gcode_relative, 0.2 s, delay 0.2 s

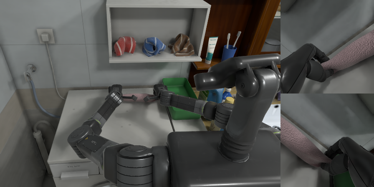R 724 70 39, 49 0 -87, 87 10 49, 8, tips 16 31 125, 21 55 127, 4 51 127, -12 47 122, -28 49 109. L 725 293 38, 49 0 -87, -87 1 -49, 8, tips 16 -31 125, 21 -55 126, 4 -54 126, -13 -48 122, -28 -49 109. Base. Camera -301 249 786, 81 -7 -58, -6 -100 3

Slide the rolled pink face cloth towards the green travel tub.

T1 G91 G1 X-7.3 Y0.5 Z-2.6 A0.0 B3.8 C0.0 S0.5
T1 M100 (index) -0.7 -0.9 0.3
T2 G91 G1 X-6.8 Y0.4 Z-2.7 A0.0 B3.6 C0.0 S0.0
